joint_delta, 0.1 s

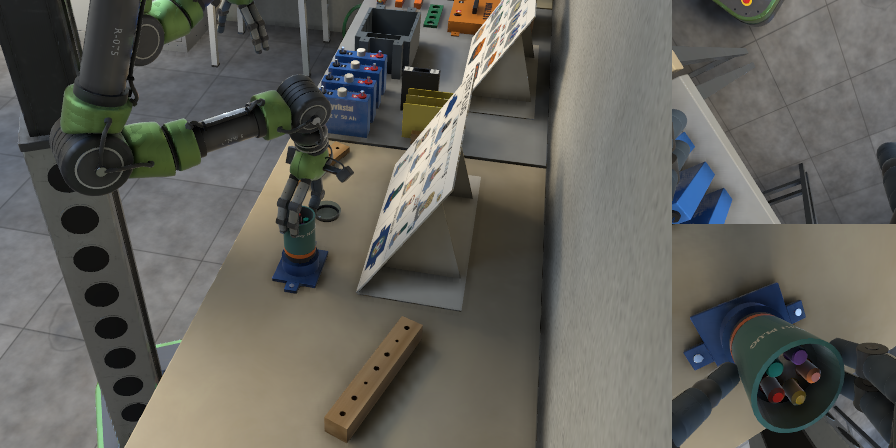R joints -12 -28 122 9 -81 145, 258 -197 958, -28 -29 -91, -63 -67 41, 59, tips 0 -39 145, 12 38 147, -12 37 147. L joints 31 -16 126 -42 -105 -104, 272 420 1042, 0 0 -100, -51 86 0, 126, tips 0 75 145, 12 -74 147, -12 -74 147. Torso joints 813. Base. Camera 35 -1206 1802, 22 74 -64, 96 -28 0

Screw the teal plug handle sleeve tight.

R484492504525480377505t500498500i500504500m500504500 B500500500
